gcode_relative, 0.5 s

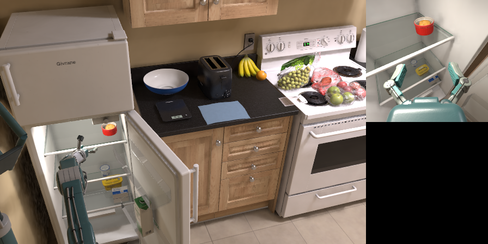R 859 -89 376, 81 -53 -26, -55 -83 -1, 70. Base. Camera -681 -62 1496, 78 -28 -55, -34 -94 -1

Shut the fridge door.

G91 G1 X0.0 Y-1.2 Z-0.2
M100 (base) -49.8 -13.4 0.9
